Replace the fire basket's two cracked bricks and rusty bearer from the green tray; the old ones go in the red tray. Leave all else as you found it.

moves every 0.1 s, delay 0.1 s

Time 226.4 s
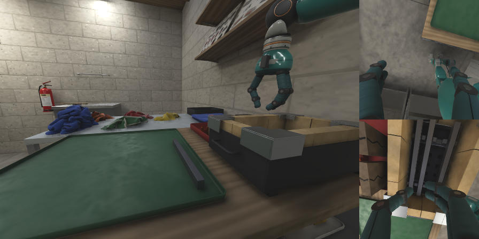C512 R562506344498600506550506414023t500479646i512520646m488520647e619449291 L396477232500600500590500543126t500575645i512426647m488426647e380445163 E474512

R437501495498465499500e464507538
R438506495498464499500
R439510495499464499500
R440515495499465500500
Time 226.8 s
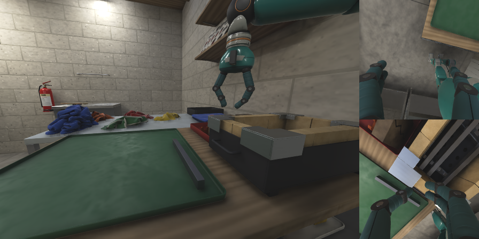C512 R535506342498600503587503451024t500479646i512520646m488520647e603453308 L396477232500600500590500543126t500575645i512426647m488426647e380445163 E474512

R444523495499467499500
R449531495500469499500
R460540496500472499500e464519515
R472544498500477500500
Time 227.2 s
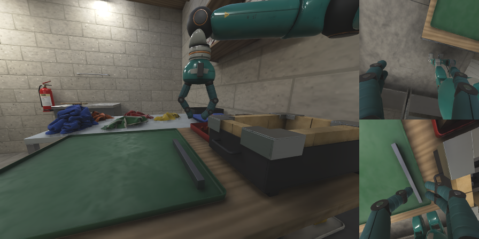C512 R510516339499600501600501501024t500479646i512520646m488520647e583460320 L396477232500600500590500543126t500575645i512426647m488426647e381445163 E474512

R485536499500484500500
R494525500500491500500
R499512500
R500504500500499500500
